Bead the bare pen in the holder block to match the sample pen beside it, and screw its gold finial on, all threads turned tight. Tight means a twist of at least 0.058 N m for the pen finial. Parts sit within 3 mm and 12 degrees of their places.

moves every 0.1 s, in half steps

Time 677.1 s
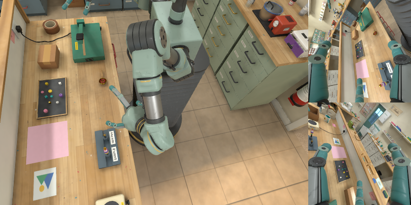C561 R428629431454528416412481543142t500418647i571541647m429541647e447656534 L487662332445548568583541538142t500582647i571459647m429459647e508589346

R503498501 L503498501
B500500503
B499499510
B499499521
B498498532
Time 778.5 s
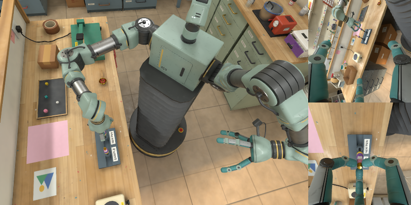C561 R464719326500600500598500482015t500484632i514507632m486507632e430668387 L582662295414548514536541584142t500582647i571459647m429459647e589589319

R500496504500350500500i501501501m499501501
R499496503500350500500
R499496503500348500500
R499496503500348500500i500501500
R499496503499348498500
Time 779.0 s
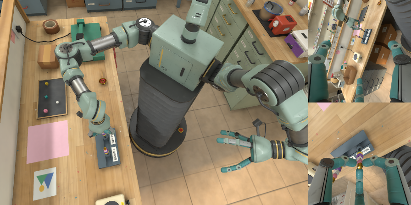C561 R464719326500600501569500572016t500484633i514508633m486508633e430660387 L583662295414548514536541584142t500582647i571459647m429459647e589589319

R499496503499348498500
R502498504499348498500
R499498503498350501500
R502498504498350501500
R500496504500350500500e504478498
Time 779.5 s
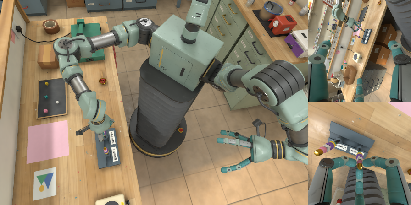C561 R464719326500600500478500598016t500484633i514508633m486508633e430654388 L582662295414548514536541584142t500582647i571459647m429459647e589589319

R502496504500348500500
R499496503500348500500
R499498503500348500500
R499496503499348498500
R500498504500348500500
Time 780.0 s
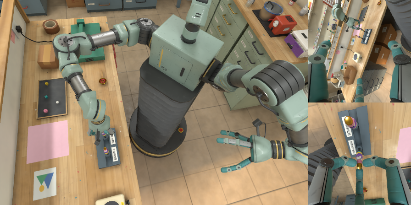C561 R464719326500600500406500535016t500484633i514508633m486508633e431649387 L583662295414548514536541584142t500582647i571459647m429459647e589589319

R501496502500348500500
R501498502500356500500t500504500i497498500m504498500
R501498502500390500500t500505500i496497500m505498500
R499496503500430500500t500505500m505497500
R500498504500464500500t500505500i496497500m505497499
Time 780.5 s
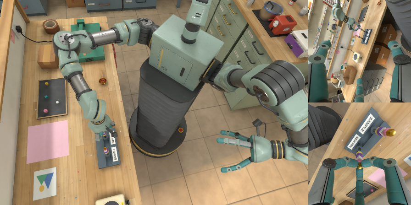C561 R464719326499600500407500463009t500487633i511507633m489506633e432645387 L583662295414548514536541584142t500582647i571459647m429459647e589589319

R500498504500488500500t500501499i498499498m502499498
R500498504500536500500t500502497i495497496m505497495
R499498503500586500500t500504496i493496494m508496494
R499498503499628498500
R499498503500650500500m507497495
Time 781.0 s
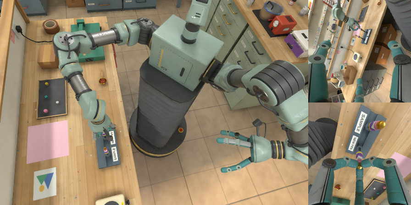C561 R464719326500600500400500498007t500488632i511506632m490505632e431646387 L583662295414548514536541584142t500582647i571459647m429459647e589589319

R499498503500658500500m506497496
R501498502500660500500
R501498502500660500500e496534497
R502498504500660500500
R499498503500660500500
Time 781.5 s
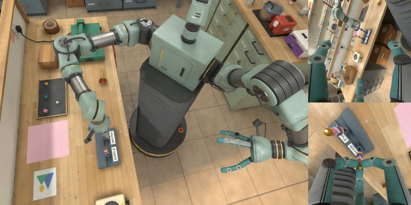C561 R464719326500600501439500579007t500488632i511506632m490506632e430651387 L583662295414548514536541584142t500582647i571459647m429459647e589589319

R500498504500660500500
R500498504500660500500
R499498503501660502500
R499498503501660502500
R499498503501660502500
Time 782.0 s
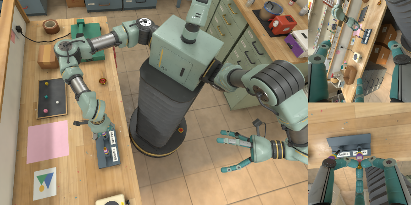C561 R464719326500600500537499593007t500488632i511506632m490506632e430657388 L583662295414548514536541584142t500582647i571459647m429459647e589589319

R501498502500660500500e498542496
R500498504500660500500
R500498504500662500500
R500498504500662500500
R499498503501662502500
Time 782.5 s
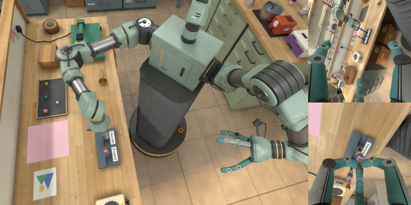C561 R464719326501600500600499504007t500488632i511506632m490506632e429664388 L582662295414548514536541584142t500582647i571459647m429459647e589589319

R501498502500660500500
R501498502500660500500
R502498504500660500500
R502498504500660500500e513548489
R500496504500652500500
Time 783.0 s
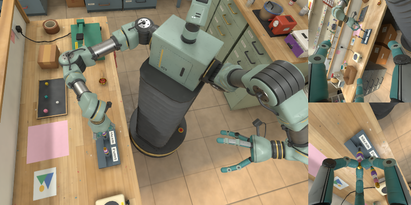C561 R464719326500600500554500416007t500488632i511506632m490506632e430672387 L583662295414548514536541584142t500582647i571459647m429459647e589589319

R499498503500614500500
R499498503500568500500
hold
hold
hold
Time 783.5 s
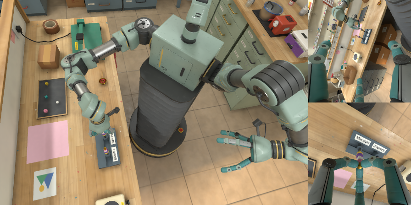C561 R464719326500600500517500401007t500488632i511506632m490506632e431676387 L583662295414548514536541584142t500582647i571459647m429459647e589589319

hold
R500496504500498500500t500503498i495498497m504497498
R500496504500488500500t500501499i498499499m501499499
R500496504500450500500t500499500i501500500m499500500
R501498502500406500500t500498500i502501500m498501500
R501498502500370500500t500497500i503502500m498502500
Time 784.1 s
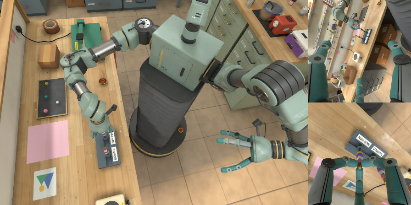C561 R464719326500600500535500406010t500486632i512506632m489506633e431674387 L583662295414548514536541584142t500582647i571459647m429459647e589589319

R501498502500352500500
R500498504500346500500i501501500m498502500
R500498504500344500500t500499500
R500498504499344498500
R499496503499344498500m499500500
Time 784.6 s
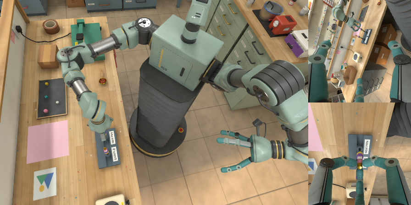C561 R464719326500600500597500477016t500484632i514508632m487508633e430666387 L583662295414548514536541584142t500582647i571459647m429459647e589589319

R499496503499344498500
R499496503500344500500
R501498502500342500500
R501496502500342500500
R501498502500342500500e502474499
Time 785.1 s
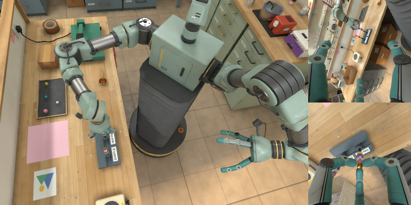C561 R464719326500600501570500571016t500484632i514508632m486508633e430659388 L582662295414548514536541584142t500582647i571459647m429459647e589589319

R500498504500344500500
R500498504499344498500
R500498504499344498500
R499496503499342498500
R499496503498342501500
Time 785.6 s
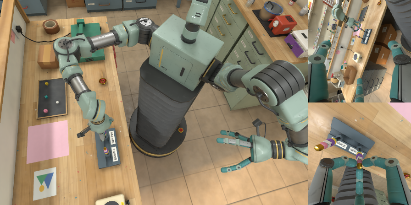C561 R464719326500600501466499594016t500484632i514508632m486508633e430653388 L582662295414548514536541584142t500582647i571459647m429459647e589589319

R501496502500342500500
R501496502500342500500
R501498502500342500500
R500498504500344500500
R500498504499344498500
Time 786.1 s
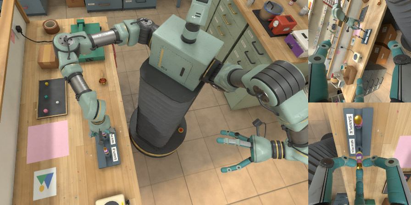C561 R464719326500600500402499520016t500484632i514508632m486508633e431648387 L583662295414548514536541584142t500582647i571459647m429459647e589589319

R500498504499350498500t500504500i497498500m504498500
R499498503499386498500t500505500i496498500
R499496503500426500500i496498500m505497500
R501498502500462500500i496498500m502499500
R501498502500488500500t500501499i498499498m503499498
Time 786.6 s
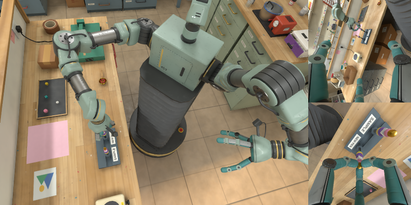C561 R464719326500600500409500459009t500488633i511506633m489506634e432644387 L583662295414548514536541584142t500582647i571459647m429459647e589589319

R501498502500536500500t500503497i496497496m505498495
R499498503500588500500t500505496i494496494m508496493
R500498504500628500500m507496495
R500498504500650500500
R500498504500656500500t500504498e494532501
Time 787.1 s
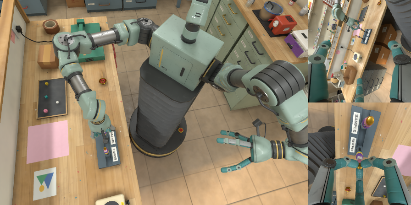C561 R464719326500600500402500520007t500488631i510506631m490506632e431646387 L583662295414548514536541584142t500582647i571459647m429459647e589589319

R499496503500660500500
R499498503500660500500i494497496m506497496
R499498503500660500500
R499498503501660502500
R500498504501660502500
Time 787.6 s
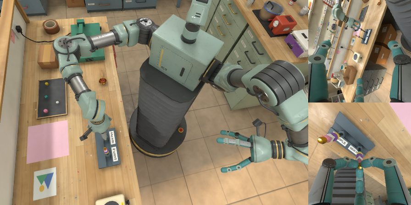C561 R464719326501600500457500590007t500488632i510506632m490506632e430652388 L583662295414548514536541584142t500582647i571459647m429459647e589589319

R502498504501660502500
R501498502498660501500
R501498502500660500500
R499498503500662500500
R499498503500662500500e498544496
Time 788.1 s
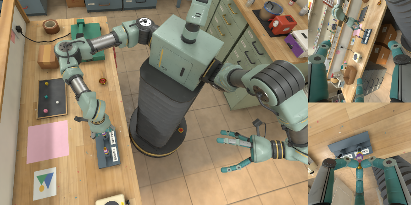C561 R464719326500600500565500576007t500488632i510506632m490506632e429658388 L583662295414548514536541584142t500582647i571459647m429459647e589589319

R500498504500660500500
R500498504500660500500
R500498504500660500500
R499498503500660500500
R501498502500660500500
